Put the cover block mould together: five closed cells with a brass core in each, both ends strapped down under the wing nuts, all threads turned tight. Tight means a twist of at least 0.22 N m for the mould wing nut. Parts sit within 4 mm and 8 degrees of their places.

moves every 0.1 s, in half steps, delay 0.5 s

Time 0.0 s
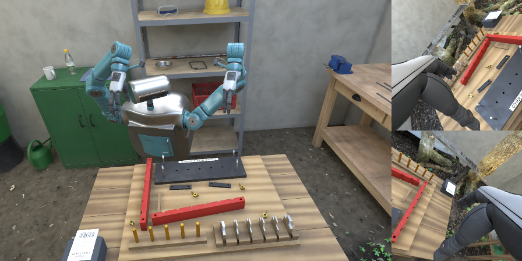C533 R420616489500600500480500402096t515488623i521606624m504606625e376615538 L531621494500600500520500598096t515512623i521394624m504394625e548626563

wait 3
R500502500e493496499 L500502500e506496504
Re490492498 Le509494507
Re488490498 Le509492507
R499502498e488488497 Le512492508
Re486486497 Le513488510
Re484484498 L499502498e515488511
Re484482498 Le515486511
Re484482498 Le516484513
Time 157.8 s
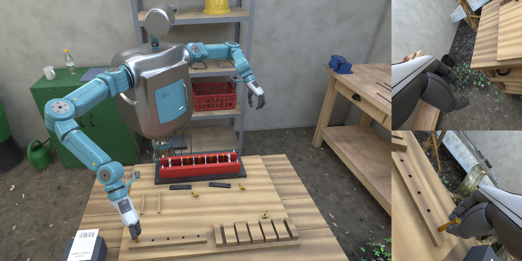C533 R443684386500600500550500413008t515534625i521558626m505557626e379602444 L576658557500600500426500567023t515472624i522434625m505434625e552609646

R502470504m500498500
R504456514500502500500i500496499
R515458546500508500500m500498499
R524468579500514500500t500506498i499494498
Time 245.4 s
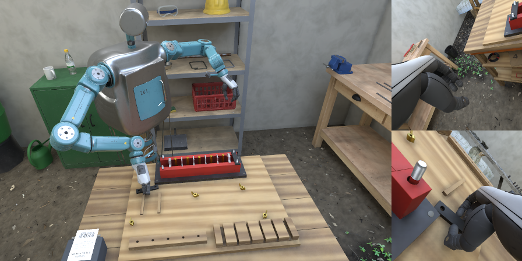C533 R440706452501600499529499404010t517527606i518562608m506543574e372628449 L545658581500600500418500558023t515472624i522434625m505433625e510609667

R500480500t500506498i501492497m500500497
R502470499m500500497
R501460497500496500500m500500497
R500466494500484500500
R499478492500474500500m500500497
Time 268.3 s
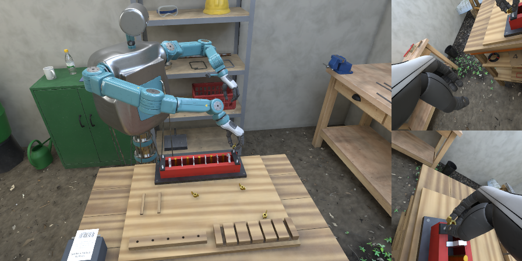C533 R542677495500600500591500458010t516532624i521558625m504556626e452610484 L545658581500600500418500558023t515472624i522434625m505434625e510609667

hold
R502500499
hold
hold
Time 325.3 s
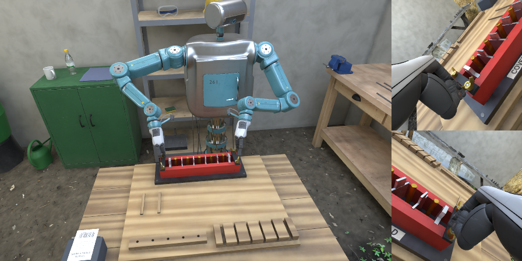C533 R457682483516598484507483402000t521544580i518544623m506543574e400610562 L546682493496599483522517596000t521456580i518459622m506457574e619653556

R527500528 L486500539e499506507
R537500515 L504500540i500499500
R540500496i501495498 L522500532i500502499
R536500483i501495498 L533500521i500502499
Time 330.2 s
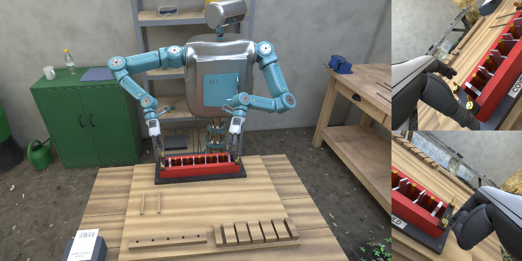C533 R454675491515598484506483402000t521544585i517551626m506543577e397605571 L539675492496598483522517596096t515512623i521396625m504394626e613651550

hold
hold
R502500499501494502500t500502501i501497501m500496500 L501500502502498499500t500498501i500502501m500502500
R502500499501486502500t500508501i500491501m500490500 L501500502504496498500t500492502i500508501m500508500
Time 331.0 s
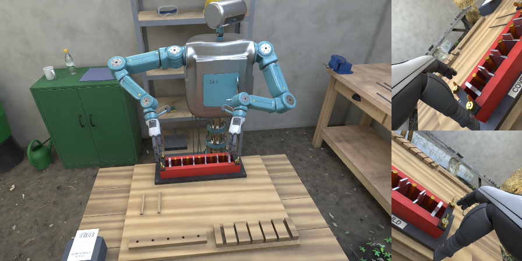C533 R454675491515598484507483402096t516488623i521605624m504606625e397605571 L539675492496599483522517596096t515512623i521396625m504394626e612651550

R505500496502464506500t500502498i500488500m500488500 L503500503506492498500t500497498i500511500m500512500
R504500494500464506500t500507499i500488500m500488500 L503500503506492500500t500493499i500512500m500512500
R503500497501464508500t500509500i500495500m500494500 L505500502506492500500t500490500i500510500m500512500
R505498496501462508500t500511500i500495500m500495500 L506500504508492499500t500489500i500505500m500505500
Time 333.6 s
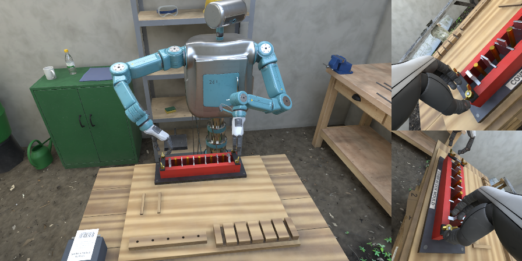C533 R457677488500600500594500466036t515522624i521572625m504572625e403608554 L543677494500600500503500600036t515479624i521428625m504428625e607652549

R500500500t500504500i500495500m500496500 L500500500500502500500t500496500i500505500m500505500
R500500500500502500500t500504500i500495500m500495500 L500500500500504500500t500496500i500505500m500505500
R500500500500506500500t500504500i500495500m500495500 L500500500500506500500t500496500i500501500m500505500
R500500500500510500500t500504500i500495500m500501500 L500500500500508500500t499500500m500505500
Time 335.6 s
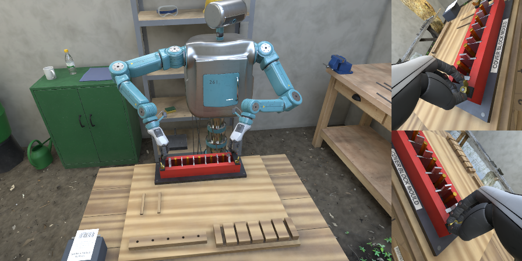C533 R457683488499600500550500413002t513536623i523544621m505562625e401607559 L543683493501600500559500581001t516464623i530441625m505454621e620646549

R500498494498524501500 L497500499502540499500t504470485
R500498494500512500500 L497500499500538500500
Rt514532484i500497498 L496500502500524500500t501470486i496525489
hold
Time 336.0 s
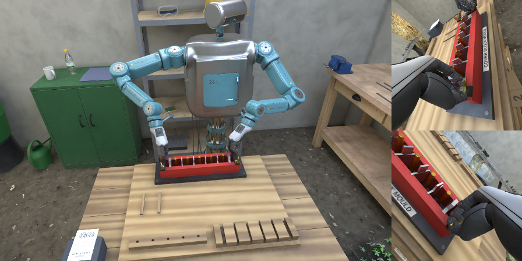C533 R458683488500600500526500403002t512536623i522544621m505563626e401609558 L543683494500600499579500562001t517464623i526439626m505455621e622643547

Rt515532484i501498499m500482491
hold
L498500501500504500500
Rt515532484 L498500501500510500500t499471486
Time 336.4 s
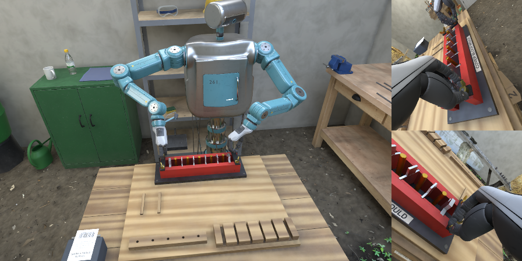C533 R458683488500600500509500400002t509536623i519543621m504563626e402611557 L543683493500600499593500536002t521464624i523438626m505457619e622639544

L498500501500514500500
L496500502502512499500
Rt516533483i499498499 Lt497469485i498527488m500501500
hold
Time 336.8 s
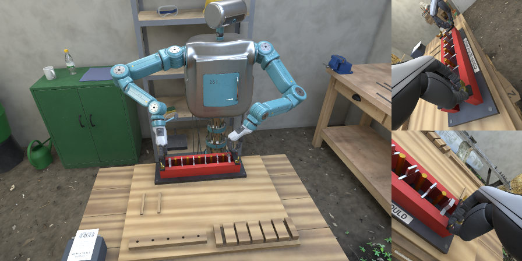C533 R458683488500600500509500400002t510536623i521544621m503563626e402611557 L543683493500600499594500534002t520464624i522438626m505457619e621639544

hold
R500500500500500500500 L500500500500500500500
hold
R499500498 Lt495469485m500501500
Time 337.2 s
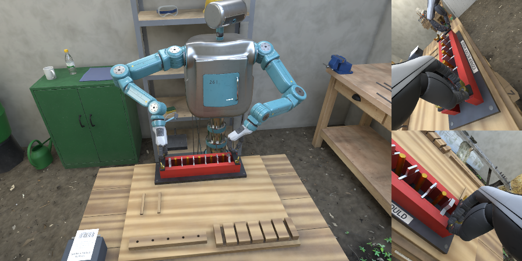C533 R458683488500600500509500400002t511536623i521544621m503563626e402611557 L542683493500600499596501528002t521464624i521438626m505457619e621639543

hold
R500500500500500500500 L500500500500500500500
Rt517533483i500498499m502481490
hold
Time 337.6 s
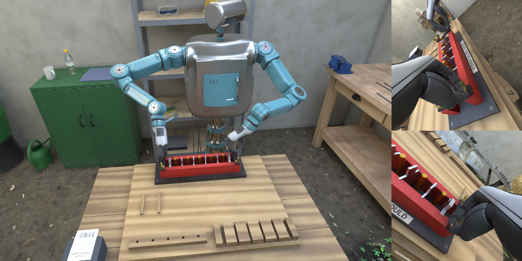C533 R458683488500600499510499401002t511537623i520545621m503563626e402611557 L543683493500600499596501528001t521464624i522438626m505457619e621639544

hold
R498500496501494502500t513524490i500499500m502486494 L498500501502494499500t497478491i498520493
R498498494501484502500t504507498m500496498 L498500501502482499500t498493498i499506498
R496498495501476502500t500499500i500501500m500501500 L498500501500476500500t500501500i500499500m500499500
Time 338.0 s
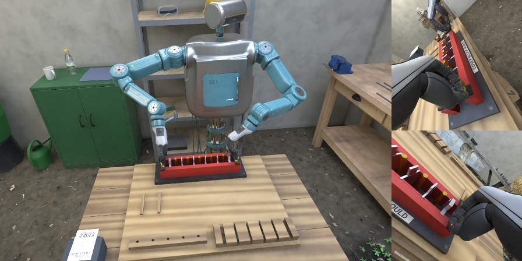C533 R458683488501600499512499401002t511537623i520545622m503563626e402610557 L543683493500600499596501529001t521464624i522438626m505458619e621639544

R496498495501474502500t500499500i500502500m499502500 L500500500500474500500t501501500i501498500m500498500
R497498497501476502500t500499499i500503500m500503500 L500500500500476500500t501501499i501498500m500497500
R496500500500480500500t500499499i500503500m500503500 L498498501500480500500t501502500i500498500m500497501
R496500500500484500500t501495500i500511502m500506500 L498498501500484500500t500506500i500495500m500489503
R496500500500488500500t502488501i500522503m500510500 L501500502500488500500t497512500i500490499m500479504
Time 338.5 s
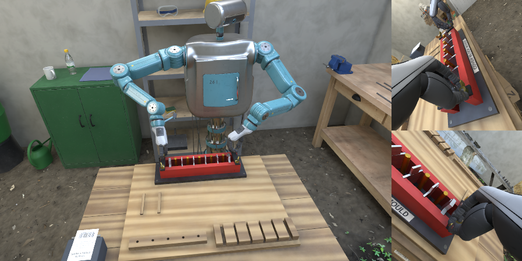C533 R458683488500600499520499402004t511536623i520546622m503563626e402610558 L542683493500600499593500538002t519465624i521438626m505458619e622640545

Rt503488501i500527503m501509500 L502502499502492499500t496512500i500491499m500482503
R500498500502496499500t502493501m501504500 L502496499t496507501i500495500m499483503
R500478500500496500500i501506501m501499500 L500478500499496498500t497502500i499500500m499490502
R501462497500494500500t501500500i501498500 L499460498498494501500
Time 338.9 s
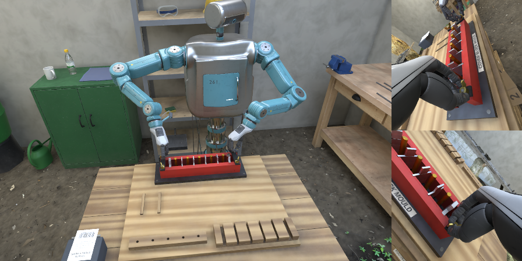C533 R458682487500600499534499406009t511533623i520548622m503566626e401609559 L542682493500600499586501551007t520467624i522435626m505455620e622641546

R501460491501486502500 L501462493500484500500
R501470482503474501500i500498500m500499500 L503474486500472500500i500501500m500499500
R502484473502466499500 L501486482500464500500m500499500
R501496471500462500500 L501494482500462500500
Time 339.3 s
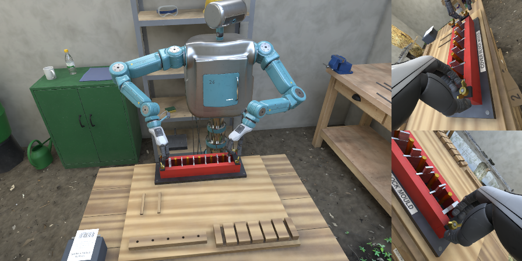C533 R458682487500600500540500408039t514521624i520575625m504575626e401608560 L543682494500600500582500557035t516479624i522426626m505432624e622641546

R501500471498462501500 L501496482500462500500
R502502473500462500500 L501496482500462500500
R502502473500462500500 L504498483500462500500
R502502473500462500500e522504465 L502500484500464500500
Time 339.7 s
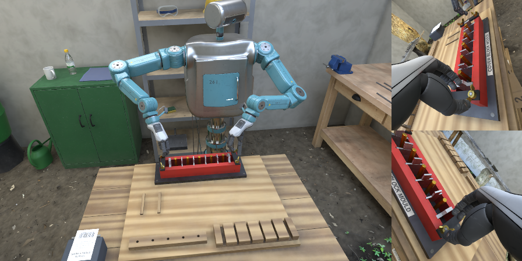C533 R458675486499600500549500413036t515522624i521572625m504573626e401606559 L543675492500600499575500566036t515479624i521427625m504429625e622640545

R502502473500462500500 L502502484499464498500
R501502471500464500500 L501500482499462498500
R500504474500464500500 L503500481500462500500
R501502478498468501500 L503500481500462500500e474500489
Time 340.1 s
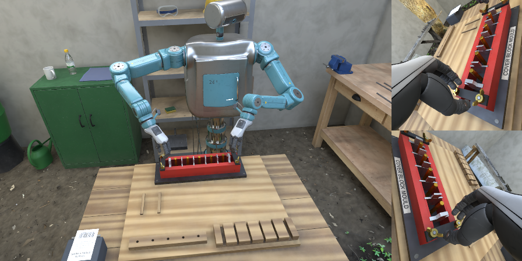C533 R458674479499600500571500430036t515522624i521572625m504573625e403607554 L543674488500600500554500584036t515479624i521428625m504428625e618642544

R502506484498478501500 L502500484500464500500
R501512491500486500500 L502500484499464498500
R500510496 L501502482499462498500
R500504500500498500500 L501502482500462500500
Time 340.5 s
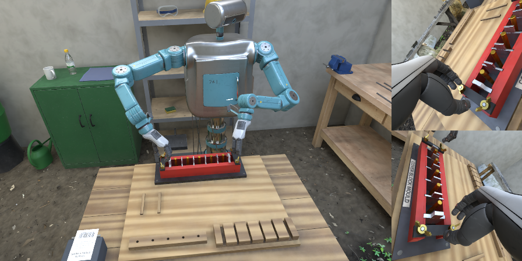C533 R458675473500600500589500454036t515522624i521572625m504573625e410609544 L544674484500600500525500597036t515479624i521428625m504428625e611644543

L502504484500466500500
R500500500 L501506487500470500500
L502510488500478500500
L501512493499486498500
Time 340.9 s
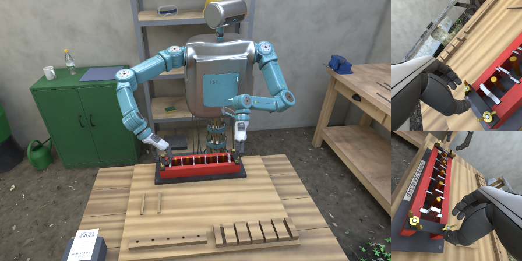C533 R458676470500600500595500468036t515522624i521572625m504573625e413611540 L544674481500600500502500600036t515479624i521428625m504428625e606644541

L499510498
L500504500498498501500
hold
L500500500500500500500
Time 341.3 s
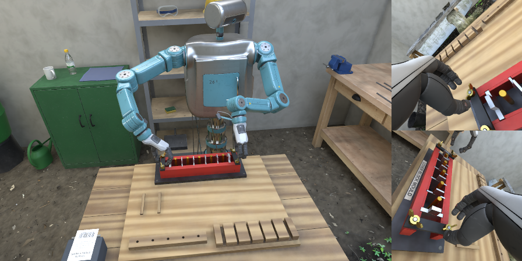C533 R458677470500600500595500468036t515522624i521572625m504573625e414612540 L544675477500600501476500597036t515479624i521428625m504428625e599644540

R500500500500498500500t500502500i500497500m500497500 L500502500t500498500i500503500m500503500
R500502500500490500500t500504500i500495500m500495500 L500512500t500496500i500505500m500505500
R500506500500482500500t500504500i500495500m500495500 L500522500500502500500i500505500
R498512501500476500500t500504500i500495500m500494500 L500528500t500497500i500505500m500505500
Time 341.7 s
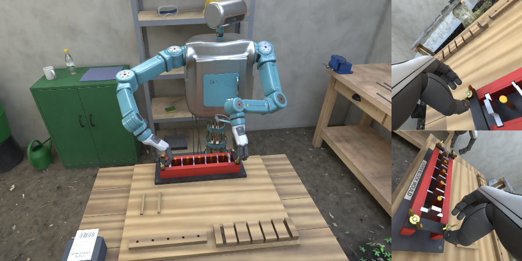C533 R458677470500600500595500468036t515522624i521572625m504573625e414612540 L545677476500600500470500595036t515479624i521428625m504428625e597645540

R498516501500476500500t500504500i500495500m500494500 L500526500t500497500i500505500m500505500
R500524500500480500500t500504500i500495500m500494500 L500516500501502502500t500497500i500505500m500505500
R500528500501486502500t500504500i500495500m500494500 Lt500497500i500506500m500505500
R500518500t500504500i500495500m500494500 L502500499500502500500t500497500i500506500m500505500
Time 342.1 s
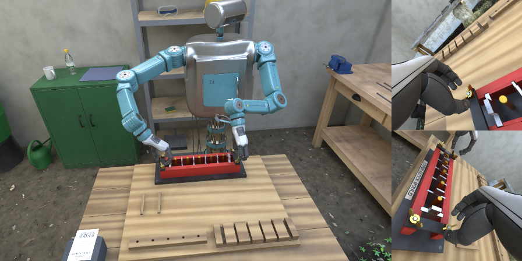C533 R458677470500600500596500471032t515523624i521570625m504570626e414612540 L544678476501600500470500595032t515477624i521430625m504430625e597645540

Rt500504500i500495500m500497500 L500500500t500496500i500501500m500505500
R497500499500502500500t500502500i500495500m500500499 L498500501500504500500m500505500
Rt500499500i500495500 L498500501500510500500t499496500m500505500
R500502500500504500500i500494500 L500500500500522500500t499496500m500505500
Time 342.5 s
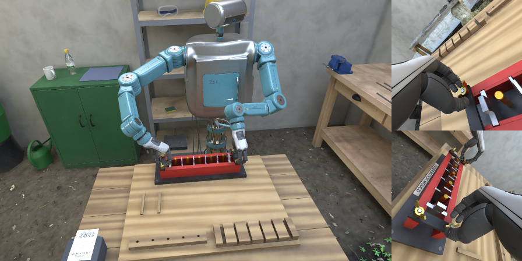C533 R458681470500600500599500488019t515528624i521563625m504562626e419615536 L544683476500600500471500596021t516473624i521437626m504437625e597647542

R500502500500510500500i500494500 L502500499500532500500t499501500m500505500e532492499
R500500500500522500500t501513497i499493497m500496499 L501500497500536500500t500495498i500507498m500501499
R500500500500534500500t502524492i499487493m501492497e475488519 L501500497500538500500t501481494i499515495m500504497
R502500499500538500500t504529489i499485491m501490496 L501500497500540500500t502469487i499522491m500507495
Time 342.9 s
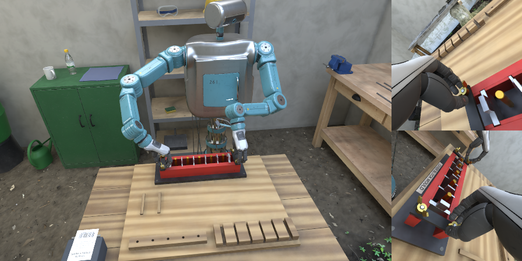C533 R458682470500600500599500490013t515531625i521557626m504561626e420616535 L544683476500600500474500596014t516469624i521438626m504443625e598646542

R504498498499540498500t505529487i499486492m501488494 L502500499500540500500t501467485i499524490m501508495
R504498498499540498500t505530486i497490495m500485493 L501500497500538500500i499525489m501506497
R504498498500540500500i497492496 L501500497500538500500t500471486
R505498496500540500500t507529486m501484492 L500500496500540500500
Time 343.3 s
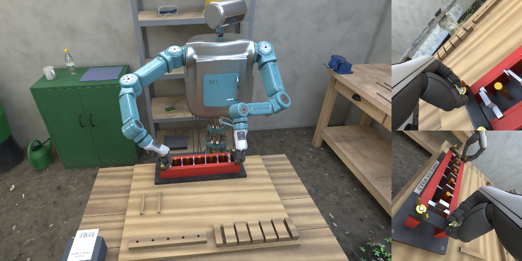C533 R458683470500600500598500482011t515531624i521552626m504561625e418615537 L544683476500600500493500600012t517470624i521438626m504448625e603645542

R505498496500540500500i498494496 L498500496501540502500
R505498496499540498500i497496498 L499500498501540502500
R505498496499540498500e492480506 L497500499501540502500
R504498494500542500500 L497500499500540500500
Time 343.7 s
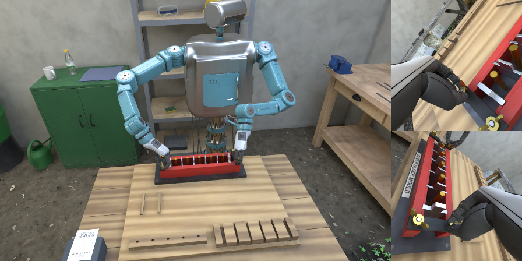C533 R458683470500600500587500451002t513536623i521544621m503561626e412612543 L545683476501600500524500597002t518464623i523439626m505456620e610643542

R504498494500542500500t510530485m499482491 L496500500500540500500
R504498494500540500500 L496500500502542499500t495471486i496525489
R502498495500540500500 L494500500503538501500t494469486i496527489m500501500
R500498494498542501500 L494500502501526502500
